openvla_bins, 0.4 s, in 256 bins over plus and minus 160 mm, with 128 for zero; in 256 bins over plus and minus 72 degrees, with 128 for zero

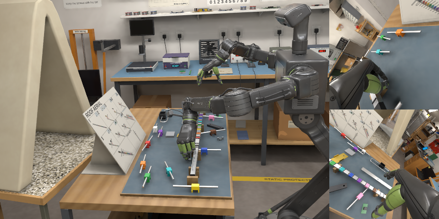R 249 -143 1894, 7 95 31, -99 2 16, 96, tips 15 -12 123, 23 106 124, 6 106 125, -10 40 66, -21 39 60. L 96 200 1473, 21 95 24, 44 -31 84, 0, tips 15 -40 124, 16 -55 125, 6 -44 70, -10 -40 63, -21 -39 57. Base. Camera 683, -5 -95 -31

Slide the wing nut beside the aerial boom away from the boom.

128 128 128 128 128 128 255 128 128 128 128 128 128 128 128 128 128 128 128 128 128 128 124 128 130 128 128 128 0 128 128 128 128 128 128 128 128 125 128 127 125 128 128 126 128 128 128
